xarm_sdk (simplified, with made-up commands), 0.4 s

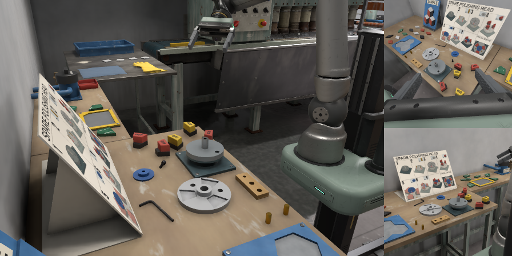R 349 -253 304, 62 56 -55, 67 -74 0, 110. Base. Camera 816 655 471, -38 -83 -41, -91 41 1
arm.set_servo_cartesian([348.5, -253.4, 303.8, 179.8, -56.8, 42.5])
arm.set_gripper_position(850)
base.move(0.0, 0.0, 0.0)

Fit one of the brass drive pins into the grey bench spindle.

arm.set_servo_cartesian([348.3, -253.5, 304.0, 179.7, -56.8, 42.6])
base.move(-27.4, 0.0, 0.0)
